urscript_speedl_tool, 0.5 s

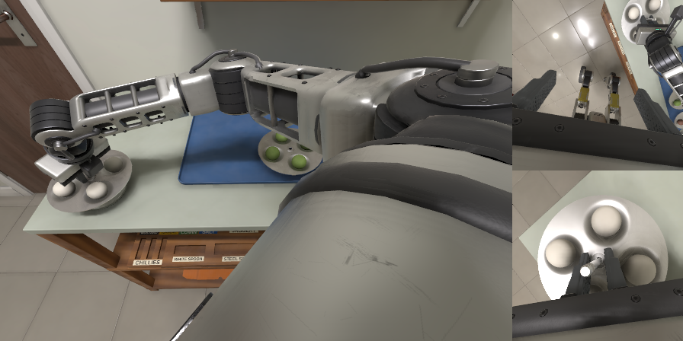R -395 410 312, -42 88 21, 44 0 90, 20. L -395 46 106, 0 100 0, 63 0 78, 110. Base. Head -51 52. Camera 480, 0 79 62, 100 0 0

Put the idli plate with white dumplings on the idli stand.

speedl(in_tool([-0.015, 0.000, 0.026, 0.00, 0.00, 0.00]), a=5) # right
rq_move(182) # right
speedl(in_tool([0.000, 0.000, 0.000, 0.00, 0.00, 0.00]), a=5) # left
rq_move(0) # left
set_base([0.000, 0.000, 0.000])
set_head([0.00, 0.00])
